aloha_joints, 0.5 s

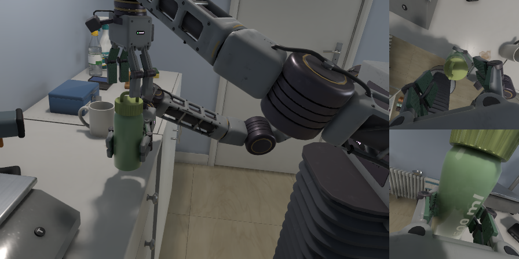R joints 47 6 -19 70 -90 77 -63, 697 49 104, 4 98 -21, 100 -4 0, 66. L joints 106 4 -75 40 -92 112 -99, 696 43 260, 0 0 -100, 68 -74 0, 88. Torso joints 248. Camera 545 710 481, 0 -91 -42, -99 -5 10
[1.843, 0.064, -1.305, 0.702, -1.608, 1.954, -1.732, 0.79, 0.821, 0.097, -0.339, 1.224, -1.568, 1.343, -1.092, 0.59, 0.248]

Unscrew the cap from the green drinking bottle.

[1.796, 0.101, -1.322, 0.790, -1.600, 1.913, -2.525, 0.79, 0.822, 0.098, -0.339, 1.225, -1.568, 1.343, -1.091, 0.47, 0.248]
